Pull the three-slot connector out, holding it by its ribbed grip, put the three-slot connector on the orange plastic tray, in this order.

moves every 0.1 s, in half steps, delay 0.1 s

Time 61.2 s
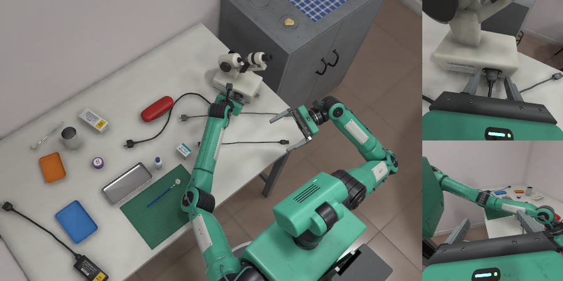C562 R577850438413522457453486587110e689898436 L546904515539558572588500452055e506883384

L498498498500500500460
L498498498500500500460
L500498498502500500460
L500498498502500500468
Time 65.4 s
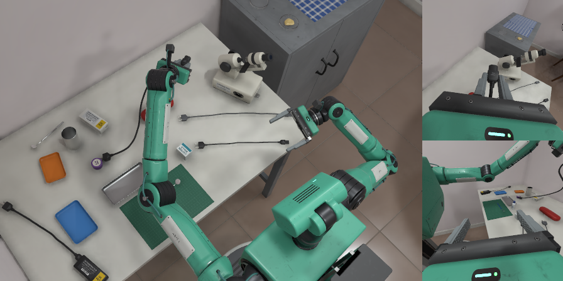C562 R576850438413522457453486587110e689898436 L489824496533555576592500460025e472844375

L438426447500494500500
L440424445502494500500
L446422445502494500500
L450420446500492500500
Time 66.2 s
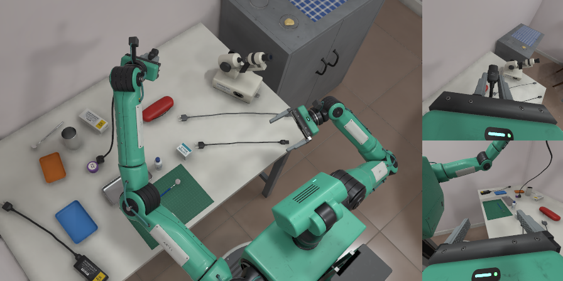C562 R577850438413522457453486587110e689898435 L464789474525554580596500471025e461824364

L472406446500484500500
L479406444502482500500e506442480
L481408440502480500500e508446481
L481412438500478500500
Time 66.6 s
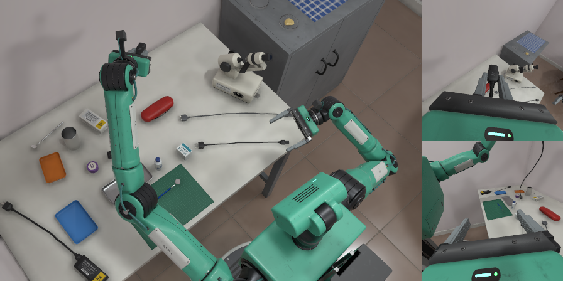C562 R577850438413522457453486587110e689898435 L458769463515554583598500482025e461811358

L484414432500474502500
L486420425500470502500
L485432414500466500500
L485448410500464500500
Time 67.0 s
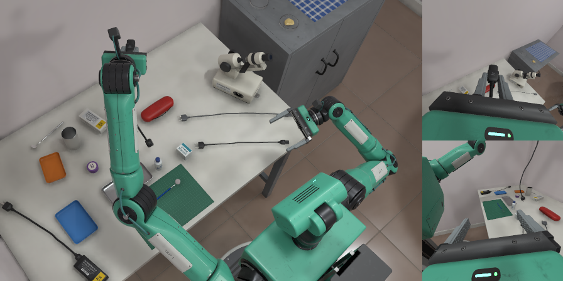C562 R577850438413522457453486587110e689898436 L454751448498554584600500502025e461799351

L486462408500464500500
L486476406500464500500
L486486406498464500500
L486496408498464500500
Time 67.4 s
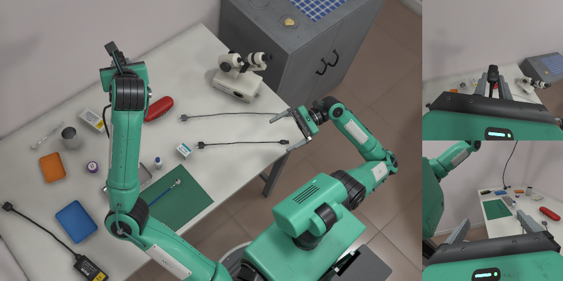C562 R577850438413522457453486587110e689898436 L451742429475553581596500530025e457794340

L487506411498464500500e479496444
L487514411498464500500e478488428
L485524412496464500500e481482412
L485534414496464498500e486482403
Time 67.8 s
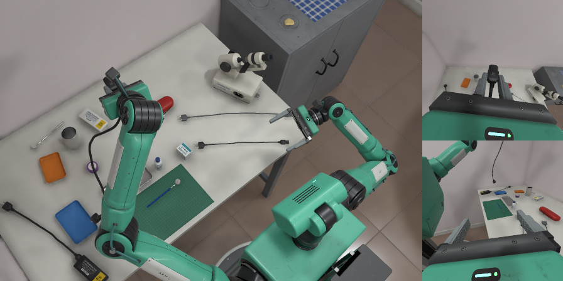C562 R577850438413522457453486587110e689898435 L447744407451554568581500558025e451791321

L485548420498464496500e490486403
L482562428498464496500e494492405
L473578444496468498500e497498413
L465588459496470496500e500502426
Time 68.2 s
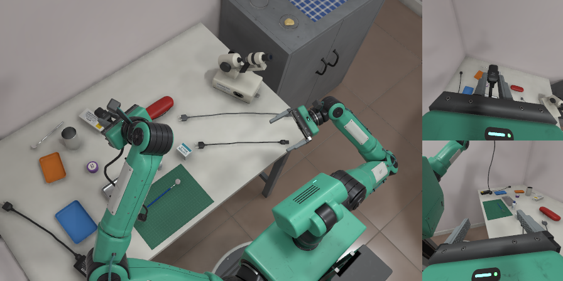C562 R577850438413522457453486587110e689898435 L443754393436555554565500576025e449790304

L457592480496474496500e496510450
L450592498496480496500e486526477
L445588511498486498500e480536496
L442584519498488498500
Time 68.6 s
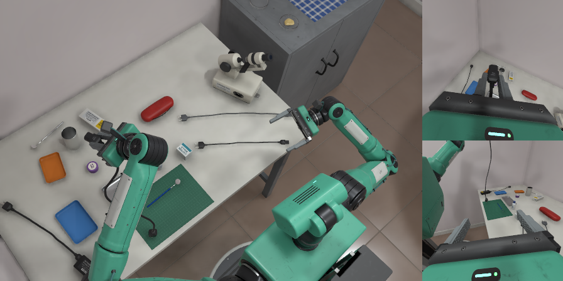C562 R577850438413522457453486587110e689898436 L433775388429558539548500588025e447792292

L442580525498490498500
L441578529500492500500
L441578531500492500500
L439576531500494498500
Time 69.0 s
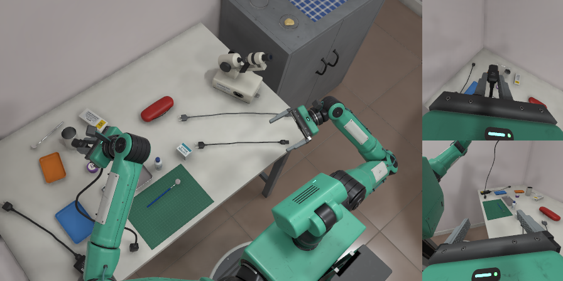C562 R576850438413522457453486587110e689898436 L420793395426559533541500591025e443801294

L441578533500494498500
L443578533500494500500e488530523
L445580532500496500500e490528523
L447580532500496500500e490532525
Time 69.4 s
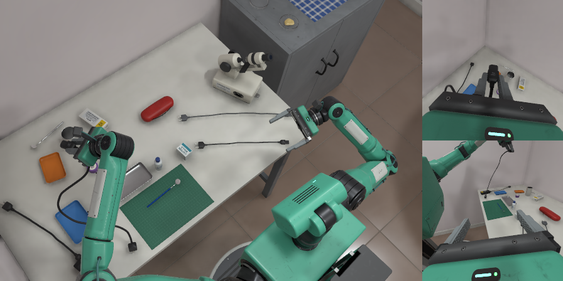C562 R576850438413522457453486587110e689898435 L406811403426560528536500593025e440808299

L449584532500496500500e490538529
L451584532500496500500e491536531
L451586530500496500500e493536532
L453584528500496500500e495536534
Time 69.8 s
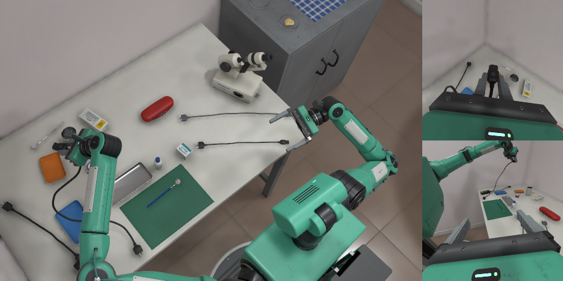C562 R576850438413522457453486587110e689898435 L393833412425561525532500595025e438818307

L455586528500496500500
L457588529
L458590527500498498500
L460590525500496498500
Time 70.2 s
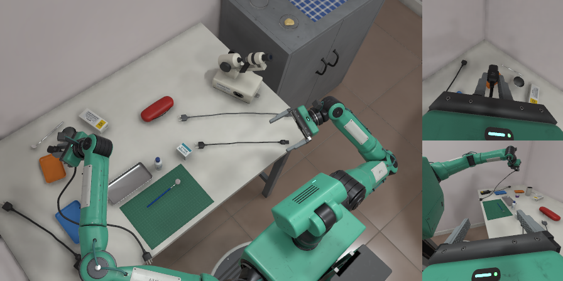C562 R576850438413522457453486587110e689898436 L384850418425561523530500595025e437824313

L462590527500496500500
L462590525e506538545
L464592523500498500500
L466592523500496500500
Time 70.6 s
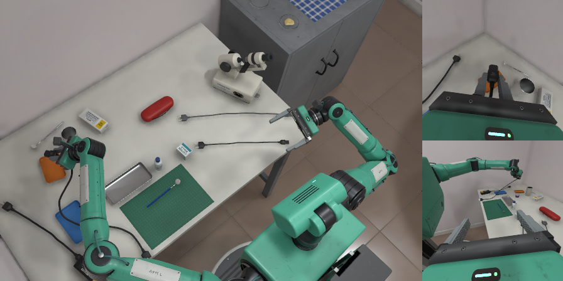C562 R576850438413522457453486587110e689898436 L374872424425562521527501596025e438834322

L468590523
L470584520502498500500
L477570516502498498500
L483552511500498500500
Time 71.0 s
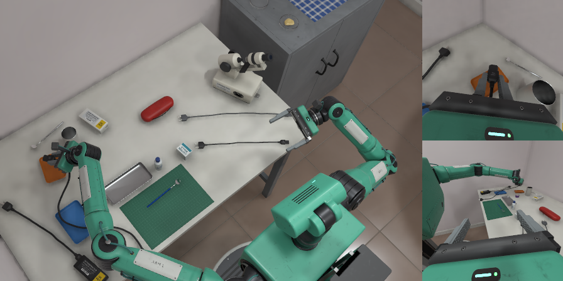C562 R576850438413522457453486587110e689898436 L367892430424563519525501597025e441845332

L492526505500498500500
hold
hold
hold
